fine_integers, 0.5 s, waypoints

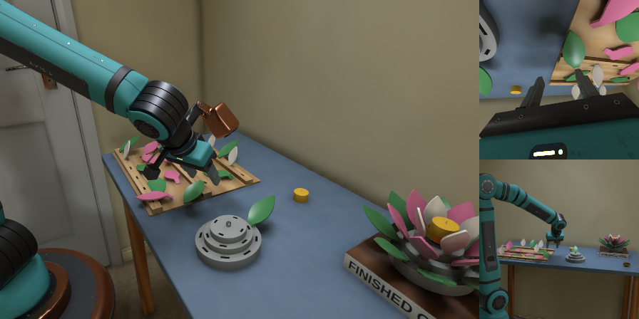R 509 -266 78, 51 20 -84, -38 93 -1, 60. Camera 204 -792 406, 56 71 -42, 79 -61 2
50929,-26588,7829,-4969,25213,1397,6026

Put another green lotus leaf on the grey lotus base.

49911,-23114,7087,-5507,23888,1437,6026
